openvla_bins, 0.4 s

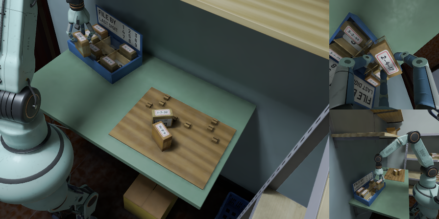R -374 -332 1329, -7 63 77, -92 -34 19, 47, tips 0 -31 145, 30 17 146, -26 13 146. Base. Camera 1047, 8 -63 -78

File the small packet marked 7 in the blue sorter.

104 72 170 130 110 106 58 128 128 128 129 127 129 128 128 128 128 128 128
